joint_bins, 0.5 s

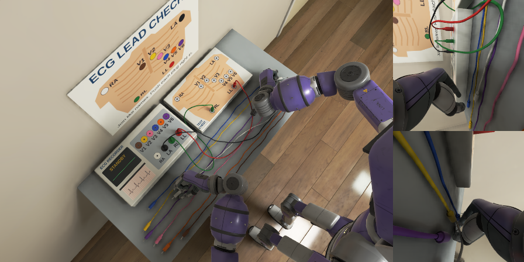R joints 91 39 -107 82 23 -101 70, 507 -384 11, -32 -75 -57, 90 -44 8, 1, tips 13 35 124, 16 57 126, 7 44 66, -10 41 59. L joints 54 33 -60 110 -24 -101 26, 500 237 58, 14 81 -57, -99 12 -8, 6, tips 15 -32 124, 15 -62 126, 7 -44 74, -10 -40 66. Torso joints 451. Base. Camera 401 243 1054, 20 -21 -96, -75 -66 -1

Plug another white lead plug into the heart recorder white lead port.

130 130 129 132 128 126 127 0 128 133 126 129 123 125 128 128 126 128 129 126 128 128 128 128 128 128 128 16 128 128 128 128 128 128 128 128 128 128 128 128 128 128 128 128
